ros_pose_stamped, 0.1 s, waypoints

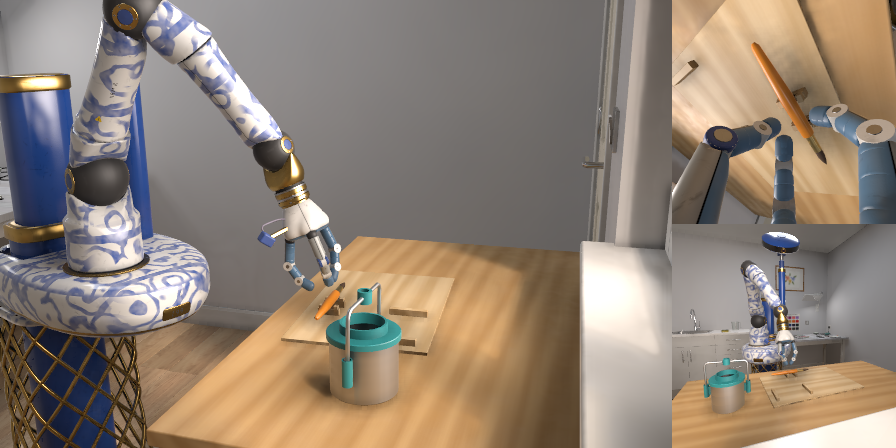R 415 237 73, 32 17 -93, -81 56 -18, 24, tips 0 -12 146, 31 17 146, -10 6 147. Base. Camera 1257 -633 496, -66 71 -26, 73 68 -2
pose: {position: {x: 0.4149, y: 0.2372, z: 0.0733}, orientation: {x: -0.469, y: 0.864, z: -0.002, w: 0.184}}
gripper: {position: 0.0237}
thumb: {thumb_x: 0.0000, thumb_y: -0.0120, thumb_z: 0.1464}
index: {index_x: 0.0310, index_y: 0.0174, index_z: 0.1462}
middle: {middle_x: -0.0103, middle_y: 0.0060, middle_z: 0.1466}
base: {forward: 0.0000, left: 0.0000, turn_left: 0.000}

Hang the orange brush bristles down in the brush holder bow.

pose: {position: {x: 0.4180, y: 0.2502, z: 0.0512}, orientation: {x: -0.473, y: 0.861, z: -0.007, w: 0.188}}
gripper: {position: 0.0243}
thumb: {thumb_x: 0.0000, thumb_y: -0.0126, thumb_z: 0.1471}
index: {index_x: 0.0310, index_y: 0.0175, index_z: 0.1462}
middle: {middle_x: -0.0101, middle_y: 0.0059, middle_z: 0.1466}
base: {forward: -0.0003, left: 0.0002, turn_left: 0.000}
